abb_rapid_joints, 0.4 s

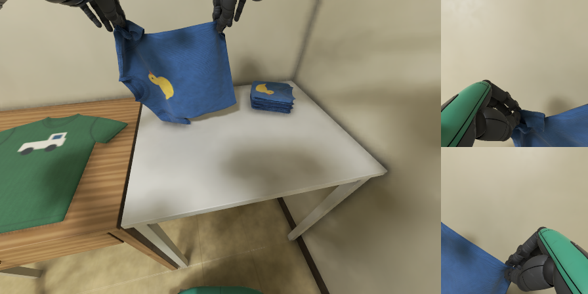R joints 136 33 -107 96 59 -41 71, 661 3 316, 48 26 -84, 81 25 54, 0, tips 15 37 125, 22 50 125, 5 47 125, -12 47 122, -27 49 110. L joints 93 51 -53 110 33 -83 64, 647 227 313, 54 1 -84, -80 -28 -52, 0, tips 18 -54 119, 22 -64 127, 4 -53 124, -12 -50 122, -28 -52 109. Torso joints 167. Base. Head 0 34. Camera 185 0 406, 68 0 -74, 0 -100 0
T_ROB_R: MoveAbsJ [136.4,32.8,-107.1,96.0,58.9,-40.6,71.1], vmax, fine, tool0;
T_ROB_R: g_MoveTo 0.0;
T_ROB_R: Set_thumb [15.4,37.5,125.2];
T_ROB_R: Set_index [21.7,49.6,125.5];
T_ROB_R: Set_middle [4.5,47.0,125.5];
T_ROB_R: Set_ring [-12.4,47.3,122.0];
T_ROB_R: Set_little [-27.1,49.3,109.5];
T_ROB_L: MoveAbsJ [92.5,51.1,-52.7,109.8,32.5,-83.1,63.6], vmax, fine, tool0;
T_ROB_L: g_MoveTo 0.0;
T_ROB_L: Set_thumb [18.0,-53.7,118.9];
T_ROB_L: Set_index [21.5,-63.8,127.5];
T_ROB_L: Set_middle [3.7,-52.6,123.9];
T_ROB_L: Set_ring [-12.3,-50.3,121.8];
T_ROB_L: Set_little [-28.0,-52.1,109.1];
Set_torso [166.5];
Set_base [0.0,0.0,0.0];
Set_head [0.0,34.4];

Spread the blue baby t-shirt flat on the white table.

T_ROB_R: MoveAbsJ [135.2,37.6,-107.4,105.0,58.3,-43.4,73.2], vmax, fine, tool0;
T_ROB_R: Set_thumb [17.8,60.0,116.4];
T_ROB_R: Set_index [19.9,37.5,120.5];
T_ROB_R: Set_middle [4.9,41.5,122.9];
T_ROB_R: Set_ring [-12.4,47.7,122.0];
T_ROB_R: Set_little [-27.1,49.7,109.5];
T_ROB_L: MoveAbsJ [87.8,55.4,-50.6,117.0,38.4,-84.4,65.7], vmax, fine, tool0;
T_ROB_L: Set_thumb [19.9,-77.1,103.8];
T_ROB_L: Set_index [19.5,-33.0,114.0];
T_ROB_L: Set_middle [4.6,-44.9,119.7];
